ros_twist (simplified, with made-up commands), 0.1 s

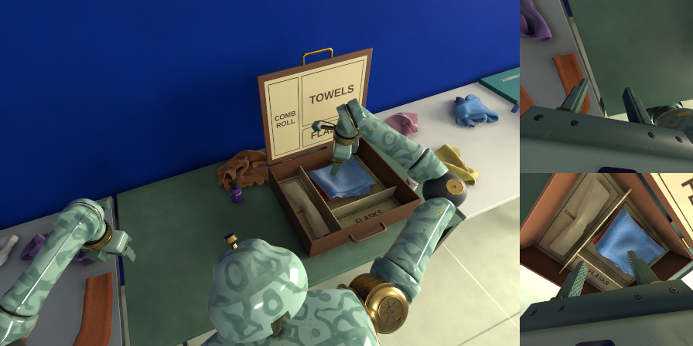R 545 -394 214, 13 0 -99, 82 -56 11, 70. L 503 297 193, 9 0 -100, -49 -87 -5, 59. Base. Camera 17 48 924, 62 -22 -75, -38 -93 -5

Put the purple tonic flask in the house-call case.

right_twist: {linear: {x: -0.004, y: 0.176, z: 0.005}, angular: {x: 0.08, y: -0.07, z: -0.65}}
right_gripper: {position: 0.070}
left_twist: {linear: {x: 0.000, y: 0.000, z: 0.000}, angular: {x: 0.00, y: 0.00, z: 0.00}}
left_gripper: {position: 0.059}
cmd_vel: {linear: {x: 0.000, y: 0.000}, angular: {z: 0.00}}
